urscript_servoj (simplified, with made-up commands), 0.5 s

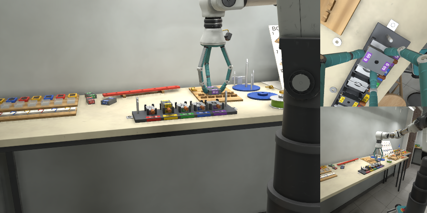R joints 38 71 -57 133 67 -88 -82, 406 -313 80, 1 0 -100, -76 65 0, 44, tips 0 -26 200, 26 15 203, -25 14 203. Torso joints 419. Base. Camera -183 697 342, 61 -75 -27, -78 -62 -3
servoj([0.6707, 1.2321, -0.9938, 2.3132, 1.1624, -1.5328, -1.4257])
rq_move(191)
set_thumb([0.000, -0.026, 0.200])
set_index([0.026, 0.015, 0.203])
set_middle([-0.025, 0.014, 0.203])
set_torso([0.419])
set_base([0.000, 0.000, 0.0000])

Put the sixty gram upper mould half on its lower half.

servoj([0.6284, 1.2290, -1.0186, 2.2959, 1.1149, -1.4892, -1.4297])
rq_move(213)
set_thumb([0.000, -0.023, 0.199])
set_index([0.020, 0.013, 0.202])
set_middle([-0.020, 0.012, 0.202])
set_base([0.000, 0.000, -0.0003])
